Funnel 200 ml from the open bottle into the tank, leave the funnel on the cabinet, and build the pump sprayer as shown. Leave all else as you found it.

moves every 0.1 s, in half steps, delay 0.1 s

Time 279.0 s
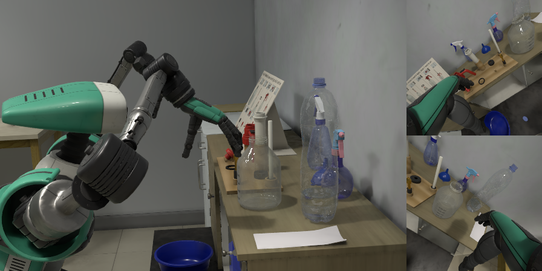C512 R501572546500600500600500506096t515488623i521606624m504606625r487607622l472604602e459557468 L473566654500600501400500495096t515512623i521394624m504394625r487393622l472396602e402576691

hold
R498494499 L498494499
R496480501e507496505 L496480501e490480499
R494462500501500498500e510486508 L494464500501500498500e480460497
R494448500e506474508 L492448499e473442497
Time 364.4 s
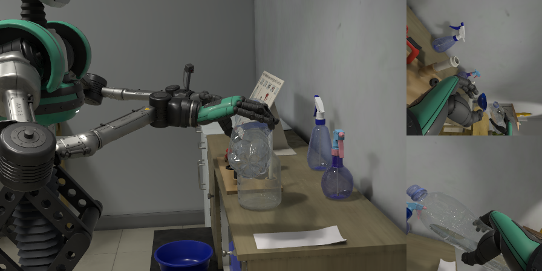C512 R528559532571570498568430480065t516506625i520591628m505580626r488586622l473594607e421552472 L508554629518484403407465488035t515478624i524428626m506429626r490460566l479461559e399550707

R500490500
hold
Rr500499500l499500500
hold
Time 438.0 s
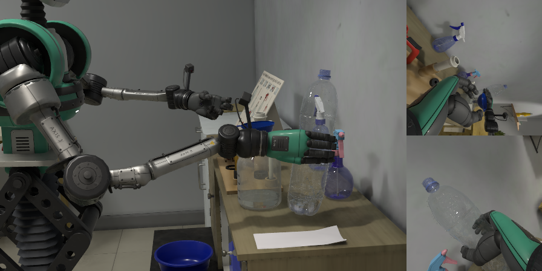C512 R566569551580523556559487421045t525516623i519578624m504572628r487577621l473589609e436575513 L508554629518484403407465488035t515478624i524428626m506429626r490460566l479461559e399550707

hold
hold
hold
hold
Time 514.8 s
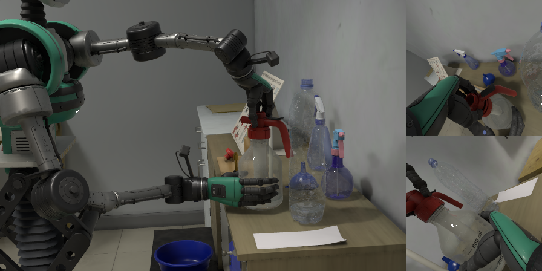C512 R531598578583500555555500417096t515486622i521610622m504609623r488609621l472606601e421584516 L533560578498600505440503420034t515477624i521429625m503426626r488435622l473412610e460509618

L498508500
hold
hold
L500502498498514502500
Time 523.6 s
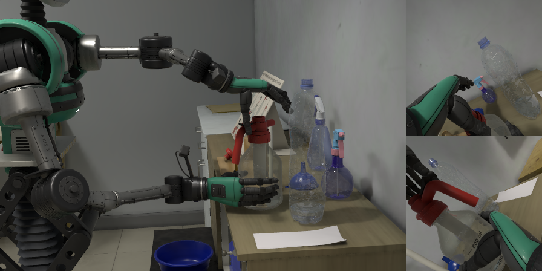C512 R531598578583500555555499417096t515486622i521610622m503609623r488608621l473605602e421583516 L538558570537592508410538479096t518511623i521395624m504394626r487393622l472396603e465517640

L474502573e495492578
L495502578t498499500
L513500576t498498500
L534500567t497497501
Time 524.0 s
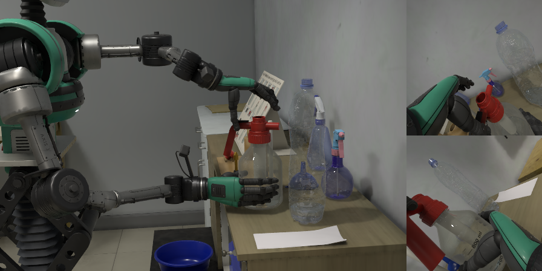C512 R531598579583500555555500417096t514486622i521610622m504609623r488608621l472605602e421583516 L532558586537592508410538479096t518511623i521395624m504394626r487393622l472396603e463516656

L552498556t497497500
L567498538t497497501e498496510
L573500520t497497500e504496486
L574500496t498497501e509500462
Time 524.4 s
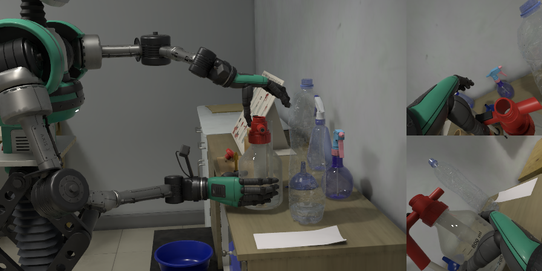C512 R531598579583500555555500417096t514486622i521610622m504609623r488608621l472605602e421583516 L543559596536593508410537479096t516510623i521395624m504394626r487393622l472396603e462517663

L571500480e510504448
L557498468
L543498461t501498500
L529498457t501499500
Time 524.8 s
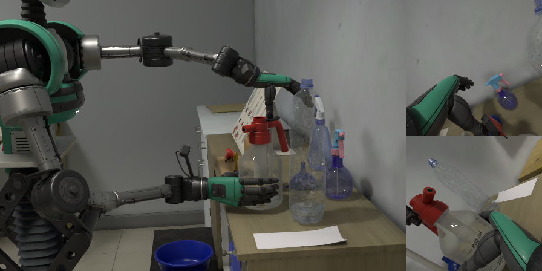C512 R531598578584500555555500416096t515486622i521610622m504609623r488608621l472605602e421584516 L556559593536593509409537479096t513508623i521395624m504394626r487393622l472396603e464517654

L520500455t502500500
L512500454t503499500
L505500458
L503500474
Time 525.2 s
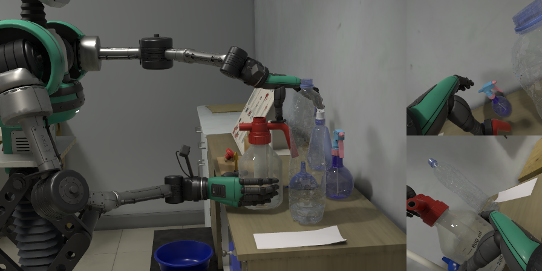C512 R531598578584500555555500416096t515486622i521610622m504609623r488608621l472605602e421584516 L560559584536593509409537479096t514508623i521395624m504394626r487393622l472396603e465518642

Lt503499501
Lt503500501
hold
hold
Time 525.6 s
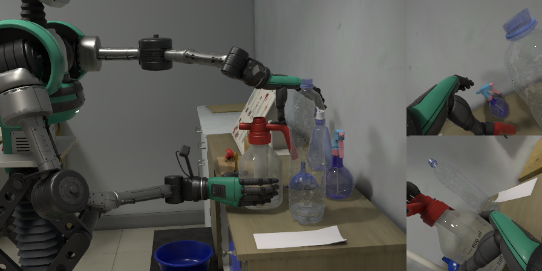C512 R531598578584500555555500416096t515486622i521610622m504609623r488608621l472605602e421584516 L561559582536593509410537479096t516507624i521395624m504394626r487393622l472396603e464518638

Lt502501500
Lt502501499
hold
hold
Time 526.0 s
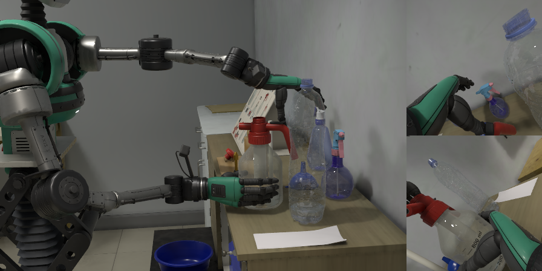C512 R531598578583500555555500417096t515486622i521610622m504609623r488608621l472605602e420584516 L561559582536593508410537479096t517508624i521395624m504394626r487393622l472396603e464518638

Lt501500500
Lt500501500
Rt497515502i500488503m500497500r499495502 L498492500t498490503i500508501m500504500r500504500l500503502
Rt497527503i500481504m500493500r499493502 L500472502t498491501i500513501m500509499r500510500l500507504
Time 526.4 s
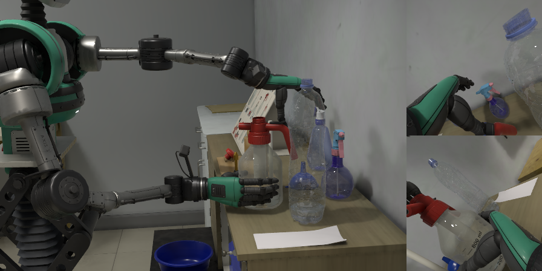C512 R531598578583500555555500417096t515486622i521610622m504609623r488608621l472605602e420584515 L561559582536593508410537479096t517507623i521395624m504394626r487393622l472396603e464518638

Rt497528503 L496456504500496502500i500515501m500511500r500512500l500509505
Rt497528503m500493501r500492502l500496502 L480454503496484506500t499493499i500510500m500512500r500512500l500509504e498472496
L464466501492472512500t500498499i500505500m500511500r500510500l500504502e499474482
L450484496489462518500t500497500i500502500m500505500r500505500l500504501
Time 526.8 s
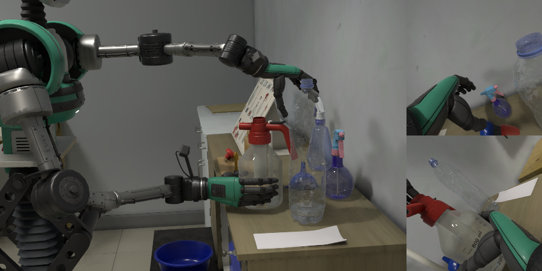C512 R531598579583500555555499417096t515487622i521609621m504609622r487608621l472605602e421584515 L558551582533594509410534472072t515496624i521411625m504407625r487407622l472408608e465515638

Ri500481505 L442498494487458522500m499500500r500504500
L438504494487456524500t500494500i500504500m500499500l500502501
Ri500480505l500498501 L440506496487454524500t500499500i499500500m500501500r500501500
L440508496489454524500t500495500i500502500m500503500e489484460
